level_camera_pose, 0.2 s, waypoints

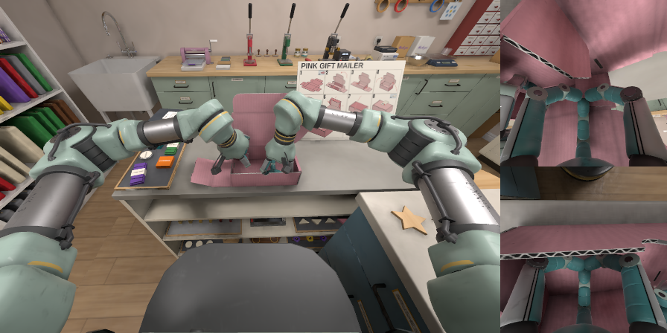R 82 434 397, -10 99 1, -88 -10 47, 0, tips 0 -7 128, 7 4 129, -6 5 129. L -25 387 439, 25 84 48, -97 22 11, 6, tips 0 11 132, 9 -6 133, -9 -6 133. Base. Head 0 45. Camera 1292, 0 71 71, 100 0 0
R520609349490599501412490547000t500500500i500500500m500500500 L494597360525584548403522511006t500500500i500500500m500500500 B500500500 E500500

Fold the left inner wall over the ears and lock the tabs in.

R521611349490599500412491546000t500501501i497498499m502497500 L478583352533591523406533504030t500516501i514492500m486492500 B500499500 E499499
